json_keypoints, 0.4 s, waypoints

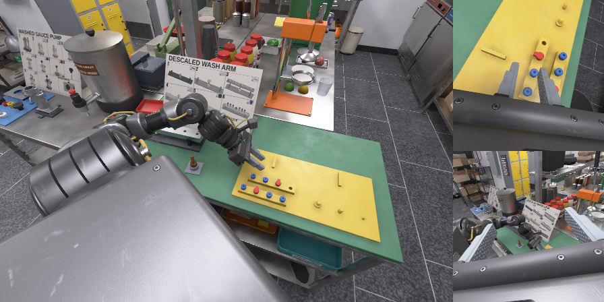R 325 12 581, 20 97 -10, 97 -19 15, 110. L 457 303 99, 48 -57 -67, -76 -65 0, 32. Base. Head 50 49. Camera 100 60 631, 42 50 -75, 76 -64 0
{"right": {"points": [300.9, -105.3, 593.2, 262.1, 23.7, 571.1, 388.4, -0.6, 590.2]}, "left": {"points": [399.2, 371.4, 179.6, 437.2, 286.7, 99.2, 476.4, 320.2, 99.1]}, "base": [0.0, 0.0, 0.000], "head": [0.870, 0.852]}

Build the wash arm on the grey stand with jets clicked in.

{"right": {"points": [301.0, -105.4, 593.1, 262.1, 23.5, 571.1, 388.4, -0.7, 590.1]}, "left": {"points": [400.3, 269.6, 154.9, 423.4, 179.4, 75.0, 467.9, 205.6, 75.0]}, "base": [0.3, 0.1, 0.000]}
